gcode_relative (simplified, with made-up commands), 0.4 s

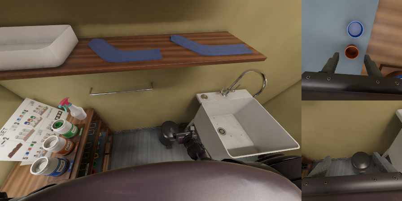R 362 -237 986, 78 0 -62, 0 -100 0, 104. L 63 718 855, 0 0 -100, 100 7 0, 62. Base. Head -7 53. Camera 126 -7 1650, 60 -7 -80, -12 -99 0

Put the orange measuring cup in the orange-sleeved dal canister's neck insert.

T2 G91 G1 X-0.4 Y-0.8 Z-9.0
